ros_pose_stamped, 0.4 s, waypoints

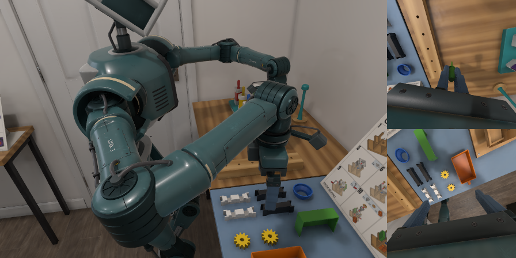R 413 -298 245, 0 0 -100, 0 -100 0, 110. L 495 119 163, 0 0 -100, 20 98 0, 13. Base. Camera 324 -721 660, -13 84 -53, 99 11 -7
right_pose: {position: {x: 0.4126, y: -0.2978, z: 0.2453}, orientation: {x: -1.000, y: 0.000, z: -0.002, w: 0.001}}
right_gripper: {position: 0.1100}
left_pose: {position: {x: 0.4948, y: 0.1186, z: 0.1628}, orientation: {x: -0.099, y: -0.995, z: 0.002, w: 0.002}}
left_gripper: {position: 0.0132}
base: {forward: 0.0000, left: 0.0000, turn_left: 0.000}

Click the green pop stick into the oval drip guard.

right_pose: {position: {x: 0.4128, y: -0.2979, z: 0.2456}, orientation: {x: -1.000, y: 0.000, z: -0.002, w: 0.001}}
left_pose: {position: {x: 0.4620, y: 0.2534, z: 0.1964}, orientation: {x: -0.118, y: -0.993, z: 0.007, w: 0.010}}
left_gripper: {position: 0.0002}
base: {forward: 0.0000, left: -0.0001, turn_left: 0.000}
